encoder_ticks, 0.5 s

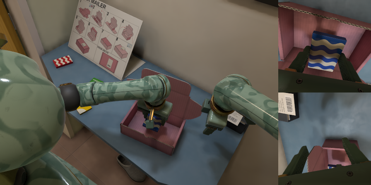R joints 119 39 -120 100 116 -70 -27, 536 -188 173, 25 10 -96, -94 -22 -26, 75. L joints 65 4 -62 86 95 -135 122, 495 -10 92, 19 2 -98, -11 99 -1, 60. Torso joints 367. Base. Camera 49 -194 761, 58 34 -74, 53 -85 3
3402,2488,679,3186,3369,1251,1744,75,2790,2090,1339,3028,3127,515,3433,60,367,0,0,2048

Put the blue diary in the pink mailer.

3403,2489,679,3186,3369,1251,1745,75,2709,2083,1332,2968,2956,655,3300,54,367,0,0,2048
